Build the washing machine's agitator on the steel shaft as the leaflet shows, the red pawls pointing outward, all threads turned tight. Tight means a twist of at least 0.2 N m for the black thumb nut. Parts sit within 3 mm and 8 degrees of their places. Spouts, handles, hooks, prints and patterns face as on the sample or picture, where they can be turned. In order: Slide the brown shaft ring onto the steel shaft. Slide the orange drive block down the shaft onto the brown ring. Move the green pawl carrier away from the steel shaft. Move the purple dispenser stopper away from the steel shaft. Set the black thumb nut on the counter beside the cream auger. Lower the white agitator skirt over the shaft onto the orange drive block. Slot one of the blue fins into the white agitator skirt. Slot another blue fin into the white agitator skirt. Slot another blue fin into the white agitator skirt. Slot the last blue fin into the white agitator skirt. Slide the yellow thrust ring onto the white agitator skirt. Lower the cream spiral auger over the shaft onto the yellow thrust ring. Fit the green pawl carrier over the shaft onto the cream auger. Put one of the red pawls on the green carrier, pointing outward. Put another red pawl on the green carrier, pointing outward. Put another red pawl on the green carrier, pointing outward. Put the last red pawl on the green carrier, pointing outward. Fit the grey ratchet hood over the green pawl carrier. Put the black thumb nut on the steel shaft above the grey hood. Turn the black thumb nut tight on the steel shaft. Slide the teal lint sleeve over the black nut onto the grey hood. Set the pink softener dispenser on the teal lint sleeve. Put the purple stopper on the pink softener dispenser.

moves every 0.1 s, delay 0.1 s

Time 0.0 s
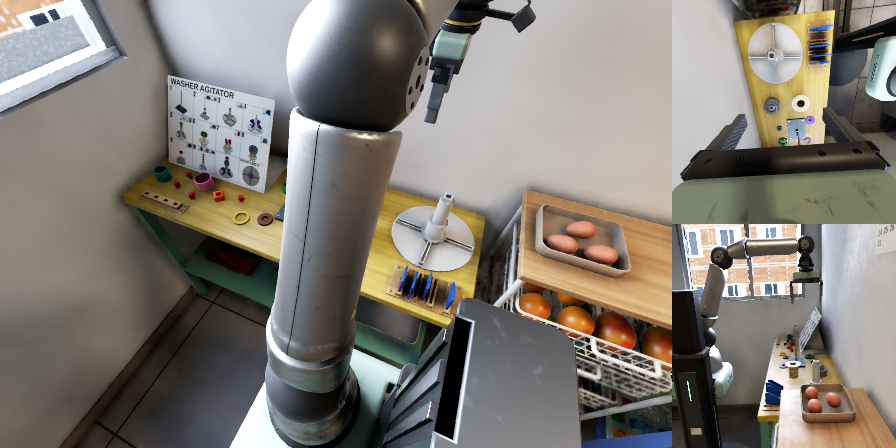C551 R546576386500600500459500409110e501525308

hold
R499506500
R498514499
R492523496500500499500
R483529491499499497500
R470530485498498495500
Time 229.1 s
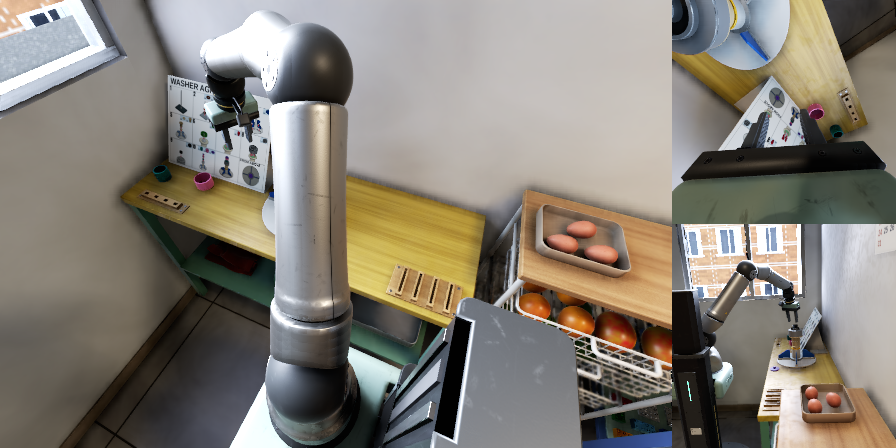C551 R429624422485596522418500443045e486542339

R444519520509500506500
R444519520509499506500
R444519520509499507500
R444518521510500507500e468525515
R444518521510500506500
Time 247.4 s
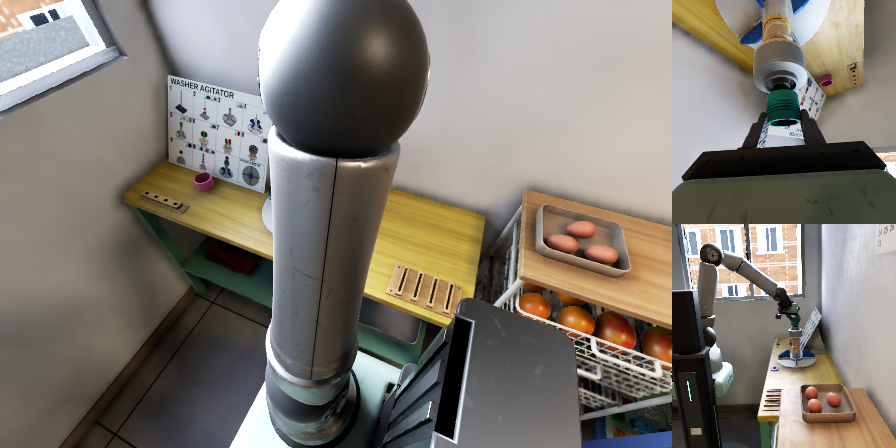C551 R471612407458571557419499442044e498522297

R500510500
R500508500e508502504
R500506500e507502503
R501503500
R500501500
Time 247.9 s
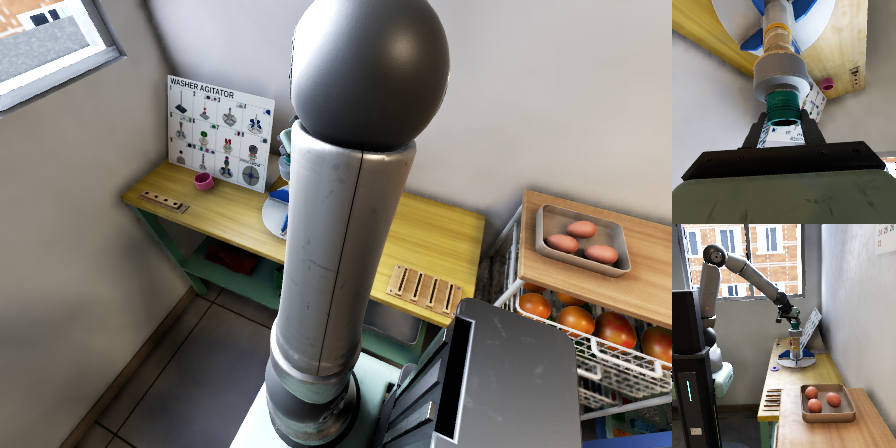C551 R471616408458571557419499442044e502523300

hold
hold
R500504500
R500507500
R501505500
R501503500
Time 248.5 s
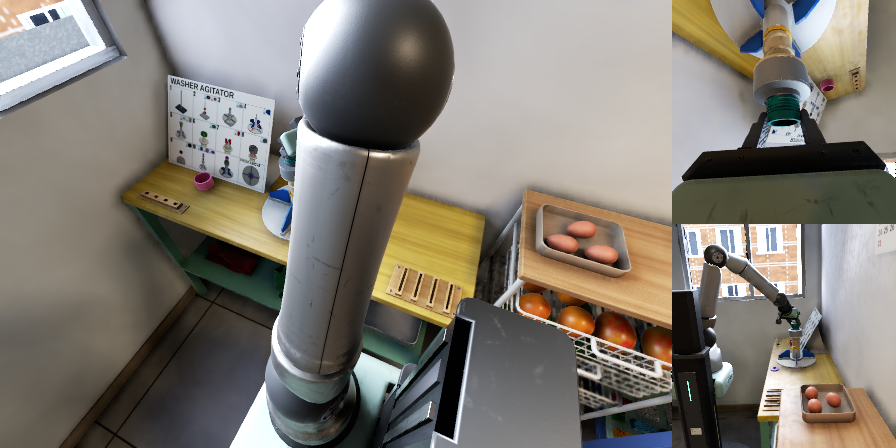C551 R471618408458571557419499442044e504524301

hold
hold
R501501500
R501500500499501500518
hold
hold
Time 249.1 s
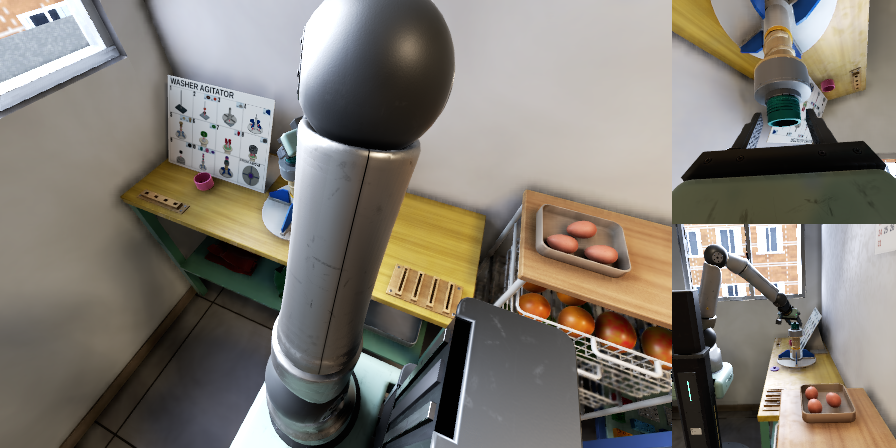C551 R471618408459571557418499442062e503523301

hold
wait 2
R500491500
R499482500
R495474501
R491473504499500499500
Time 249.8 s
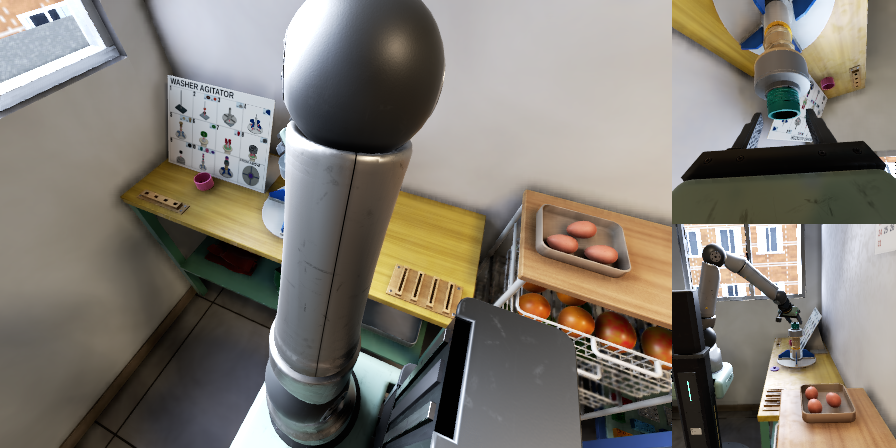C551 R471613408459571557418499442062e498522297

R479481508497500498500
R468494513496500497500
R458504517495499496500
R450509519494500496500
R447514520493500495500
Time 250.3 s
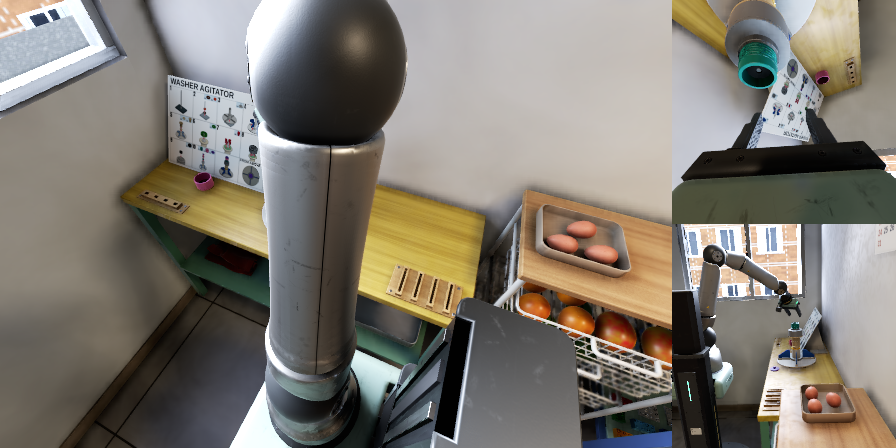C551 R455607414462577551419499442062e494524307

R447517519493500495516
R448521518493500495500
R449524518494500495500
R451528518494500495500
R453531517493500495500
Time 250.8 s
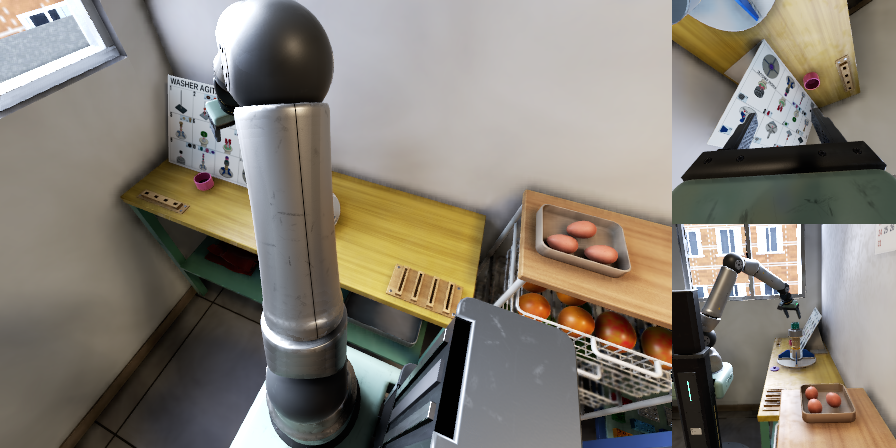C551 R426619425470587540419499442078e479535329

R455535516493500495500
R457537515494500495500
R458538515494500495500
R459539515494500495500
R461540514494500495500
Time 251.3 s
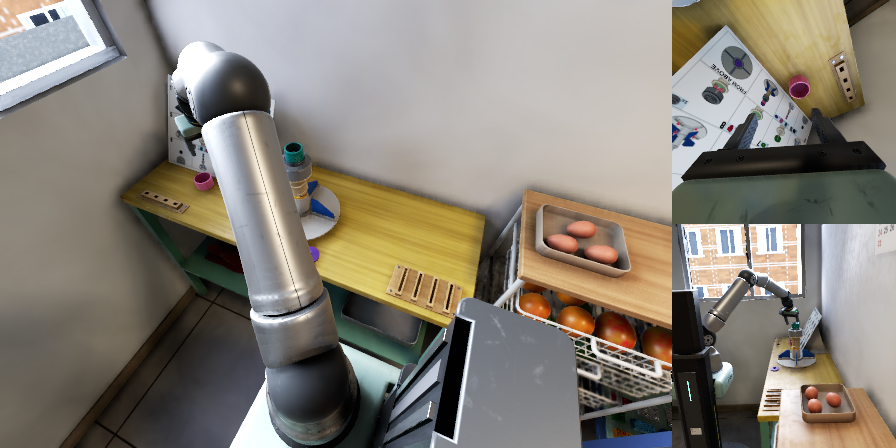C551 R402638434479594528419499442078e458557347

R464539513495500496500
R475538510497500497500
R487535505499500499500
R495525502
R499516501
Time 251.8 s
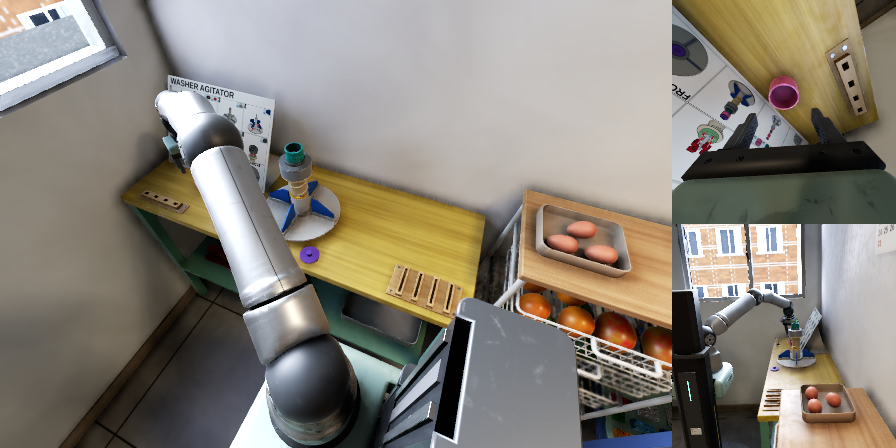C551 R389659439485597521419500442078e446578355

R500508501
hold
hold
hold
hold
R500506500
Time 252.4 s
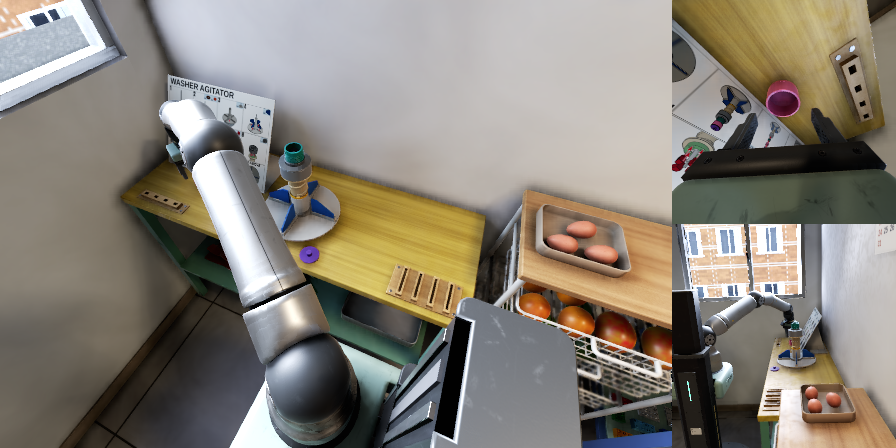C551 R388662439485596521419500442078e446579356

R500513500
R500519501
R500520501
R501517500e502509505
R500511500
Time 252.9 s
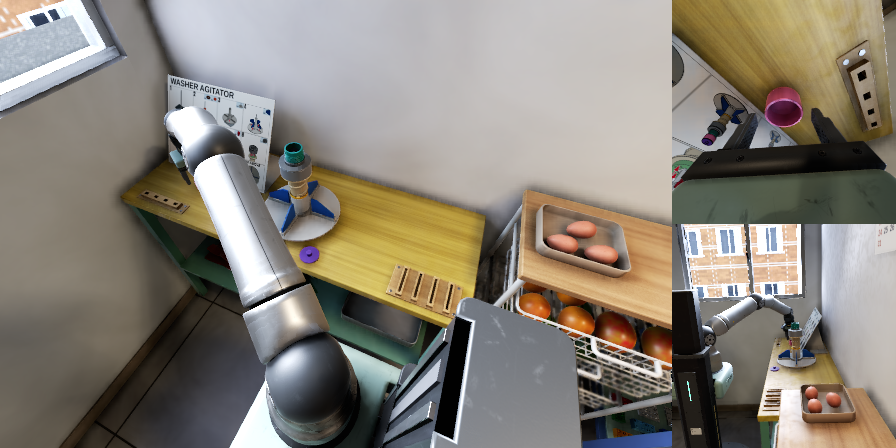C551 R389671440485597521419500442078e446583357

R500505500
R499502499
hold
R500500500500500500471
hold
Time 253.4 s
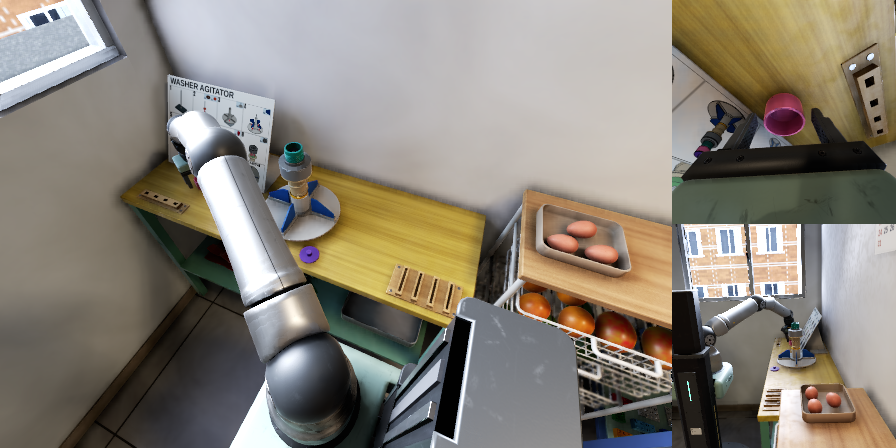C551 R389672440485596521419500442078e446584358

hold
hold
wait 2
R500491500
R502481499
R507468497
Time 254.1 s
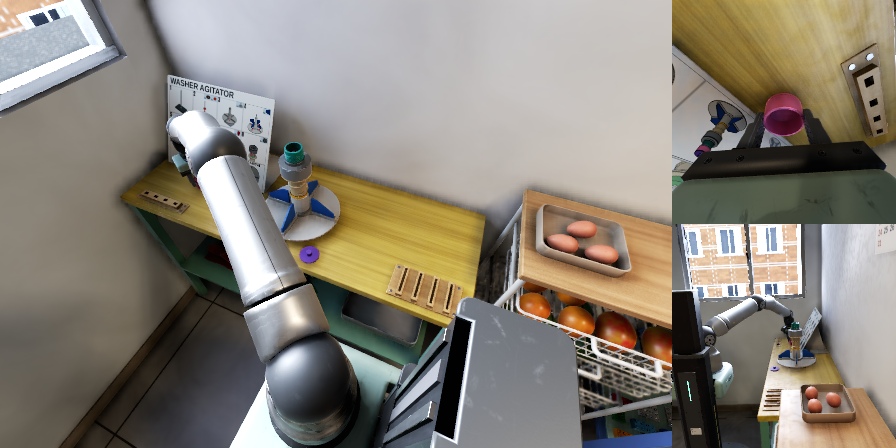C551 R389670440485596521419500442053e447581357

R513461495
R524456491
R534455488
R538454486
R538456485
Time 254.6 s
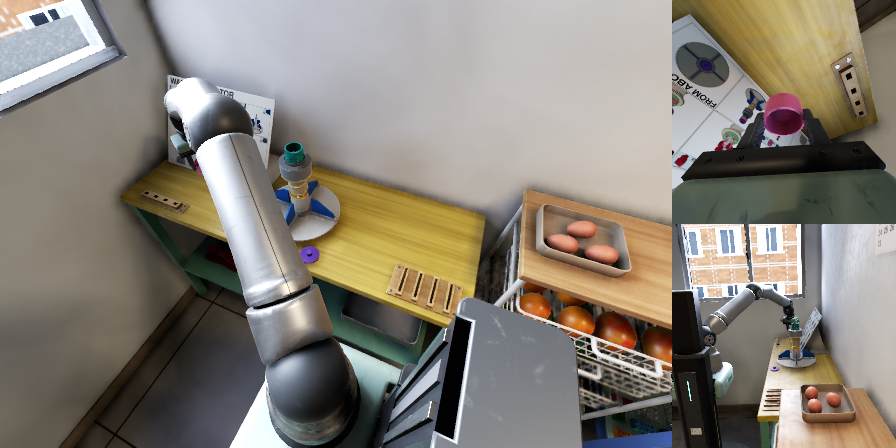C551 R401647435485596522419500442053e458559349

R539457485
R539456485
R540458485
R542460485
R545463483
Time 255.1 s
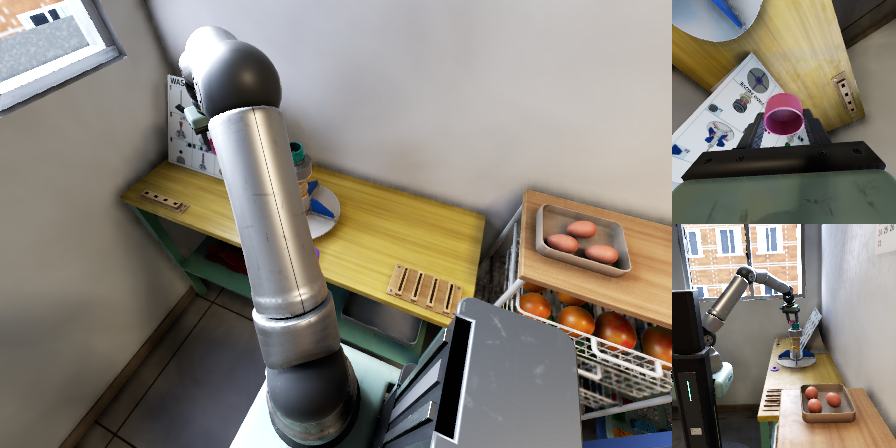C551 R423624426485596522419500442053e473540335

R546465482
R548468482
R549472482
R551474481
R551477481
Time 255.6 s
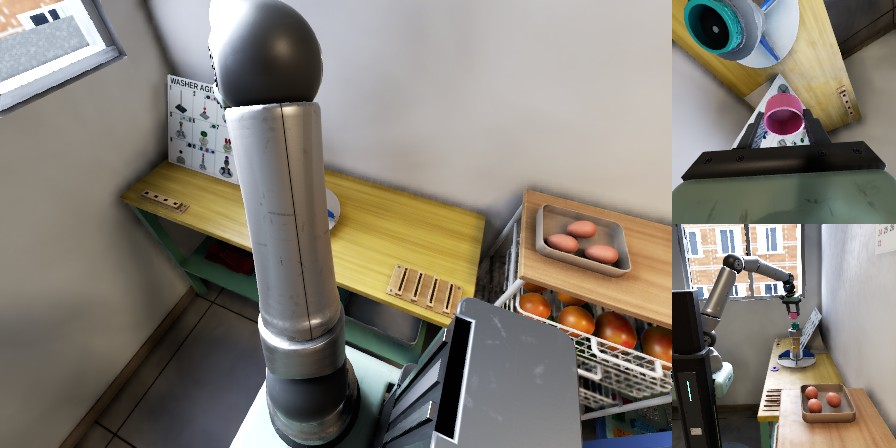C551 R446607417484596522419500442053e483530321

R546481483
R539488485
R529501489
R520513493
R510517497
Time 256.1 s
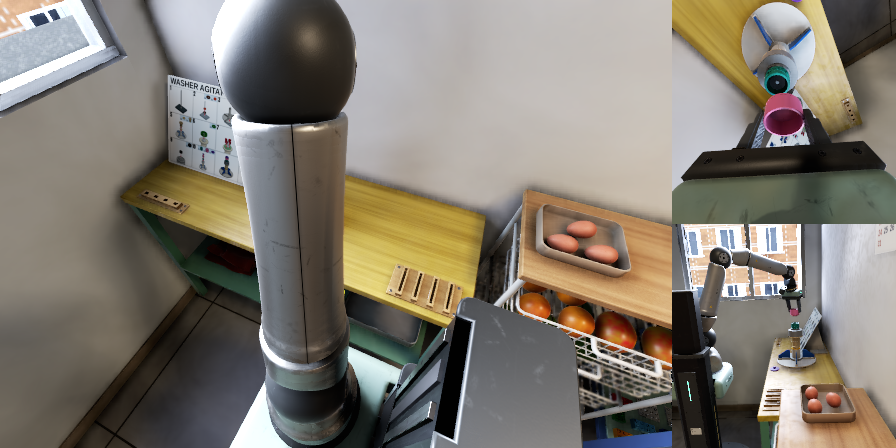C551 R470601408484596521419500442053e489524307

R504514499
R500508500e504500502
hold
hold
hold
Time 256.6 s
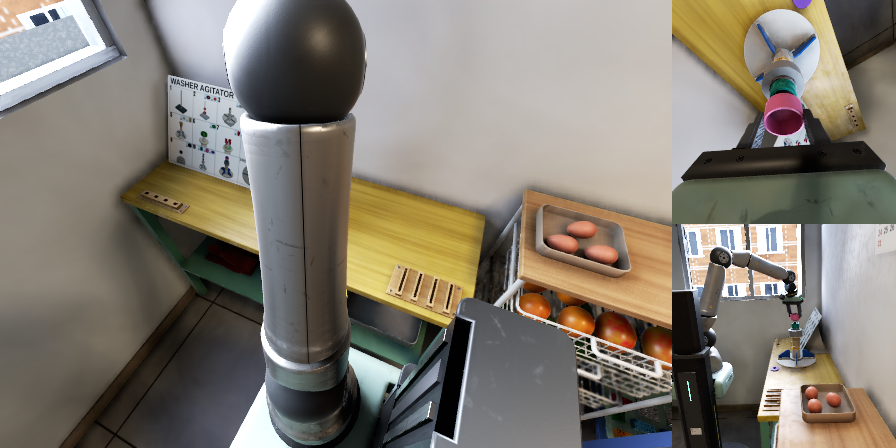C551 R472606407485596521419500442053e490524308

R500500500
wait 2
R500503499
R501506499500500501500
R501507499
R500507500
R499506500
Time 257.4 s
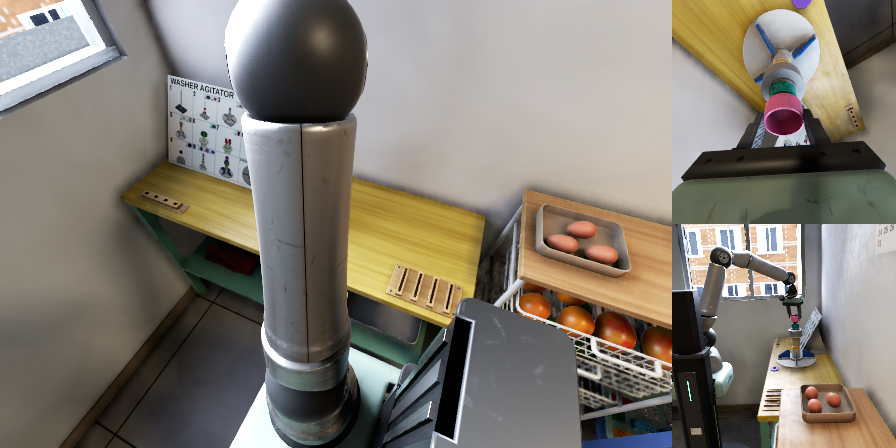C551 R472608407484596521419499442053e491524308

R500505500
hold
hold
hold
R500503500
R500506501
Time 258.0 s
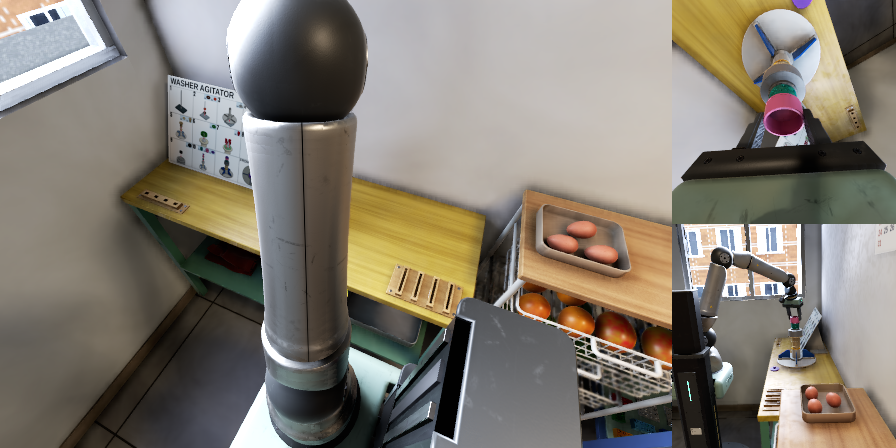C551 R472610407484596521419499442053e491525309

hold
hold
R500501500500500500518
R500500500
hold
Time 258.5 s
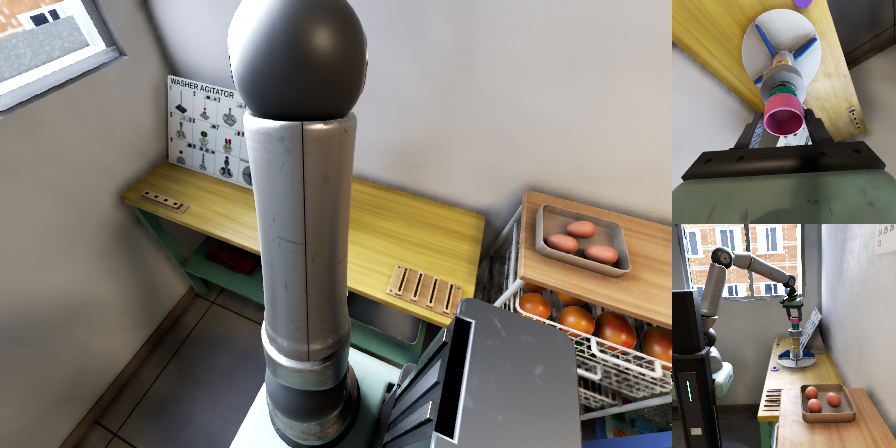C551 R472611407484596522419500442071e491525309

hold
hold
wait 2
R500492500
R500483500
R500475497
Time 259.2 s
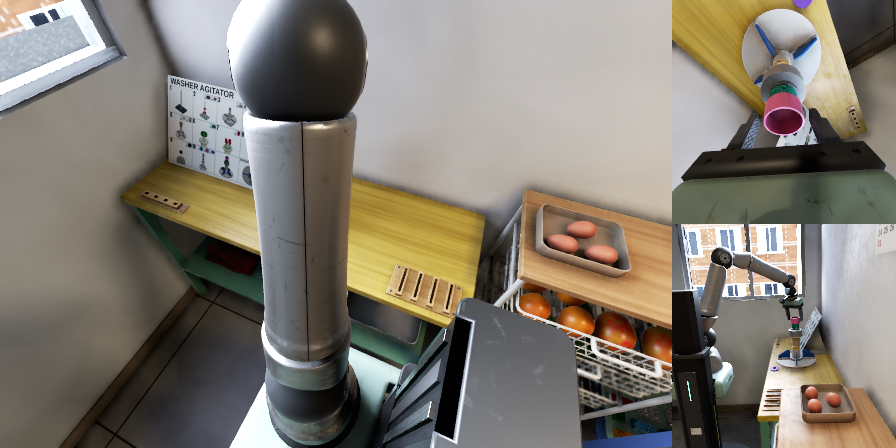C551 R472610407484596522419500442071e491525309

R501472494
R503478486499500499500
R505489478498500499500
R507501468497500498500
R509512460496500497467
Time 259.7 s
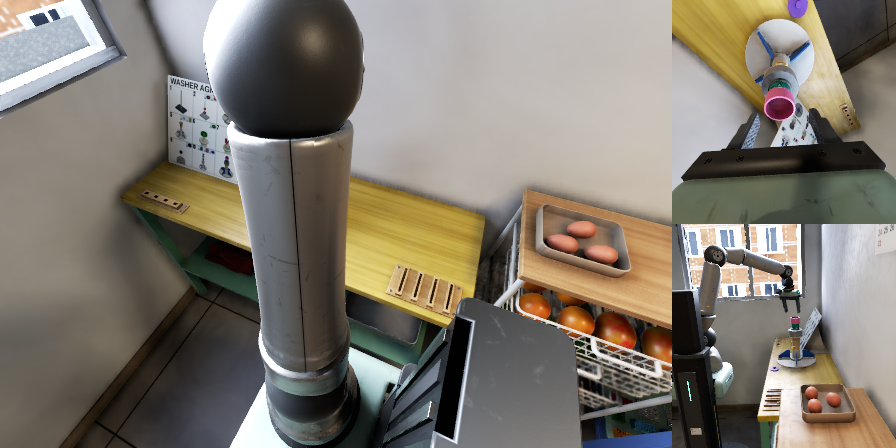C551 R473598399485597520419499442071e489521298

R509524458496500497500
R509535459495500497500
R508543465495500496500
R506548471495500496500
R505552477494500496500
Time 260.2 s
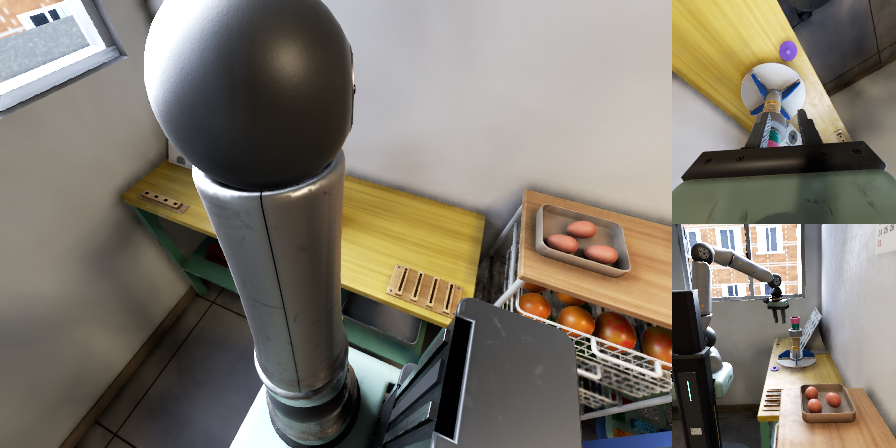C551 R477613379491599513419500442038e487520289

R504554481495500496500
R503555486495500496500
R503554489496500497500
R502554492496500497500e506511541
R502551494497500497500
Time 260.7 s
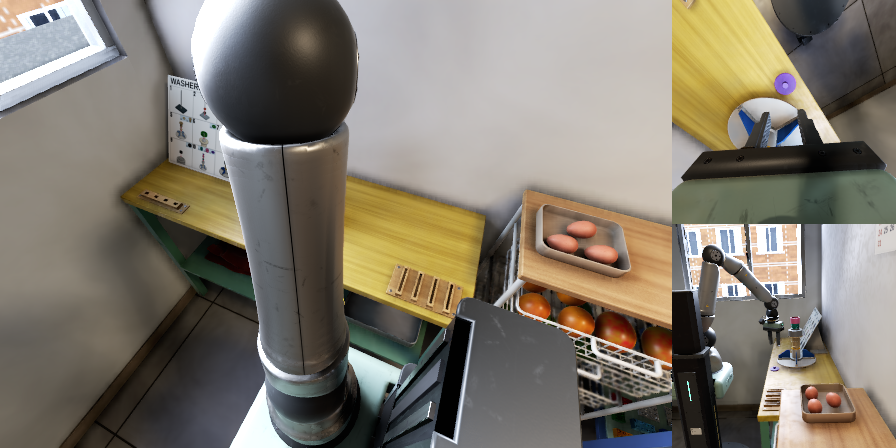C551 R480646369498600503419500442038e490524307

R501544497
R500536498
R500525500500500500500
R500515500
R500506500
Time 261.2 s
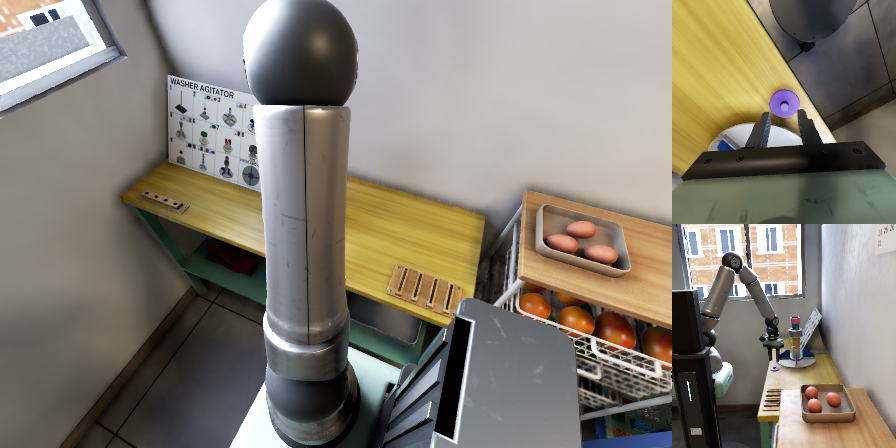C551 R480666368500600500418500442038e490530321

R500502500
hold
hold
R500509500
R499518499
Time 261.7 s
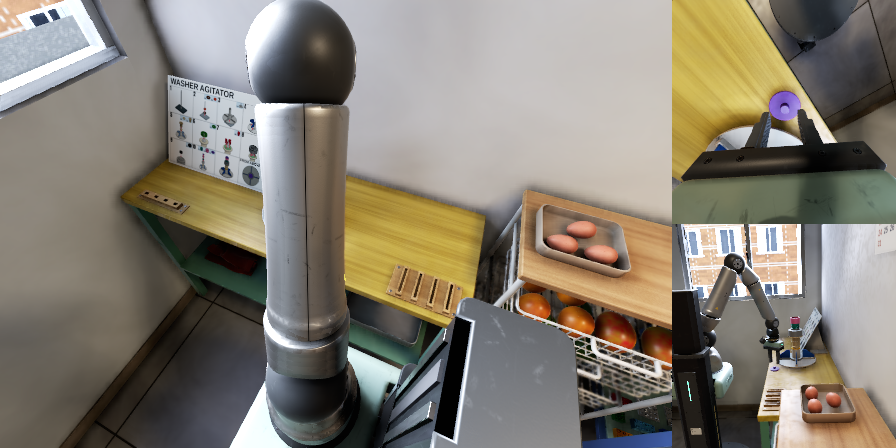C551 R480668368500600500419500442038e490531323

R499519499
R500515500
R500508500
R500502500
hold
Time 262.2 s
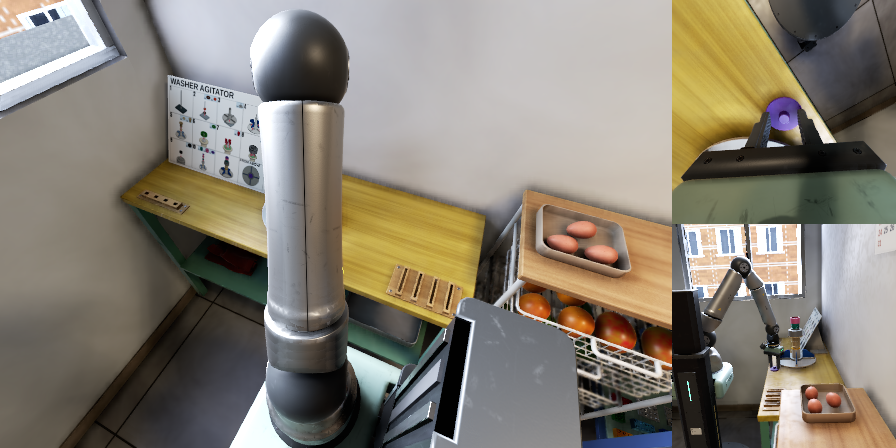C551 R480675368500600500419500442038e489535330

R500500500500500500469
R500500500
hold
hold
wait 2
R500492500
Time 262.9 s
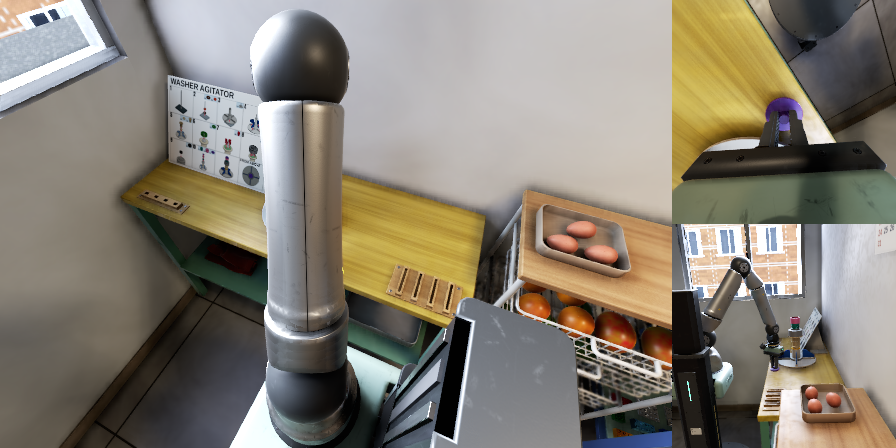C551 R480675368500600500419500442014e489535330

R500482500
R500470502
R499461505
R498452509
R497447513
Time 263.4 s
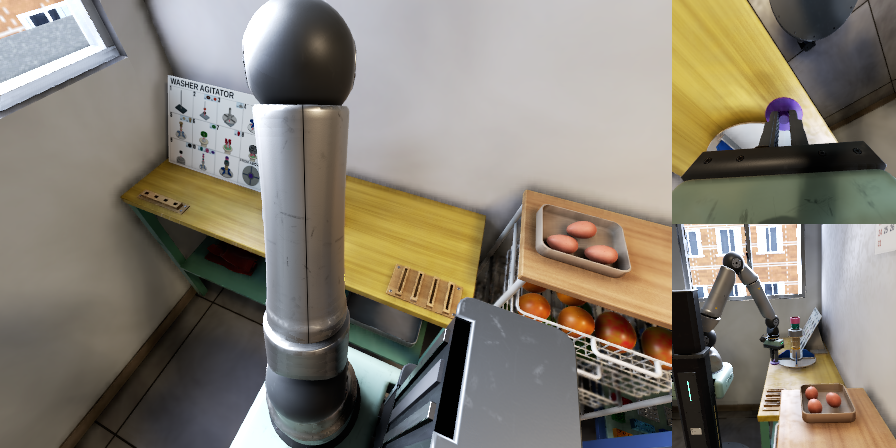C551 R479660369500600501419500442014e490527315

R497445514
R497444515
R497444515
R497445516
R497445516
